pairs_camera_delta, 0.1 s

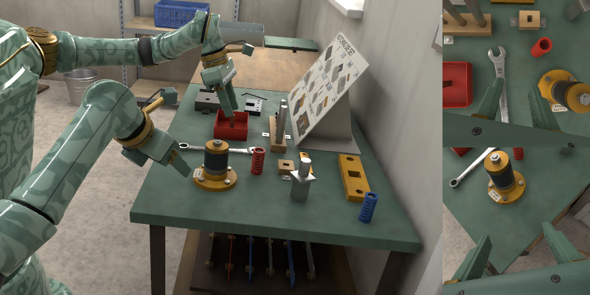R -103 30 773, 34 46 82, 78 35 -52, 74. L 25 -101 1005, 30 88 36, -30 45 -84, 37. Base. Camera 535, 7 -88 -48

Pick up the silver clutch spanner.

R: position x=+0 y=+0 z=+0 | L: position x=+5 y=+24 z=+44 rotation rx=-0.4 ry=-8.9 rz=-14.0 grip=+3 | base forward=+0 left=+0 turn_left=+0.0
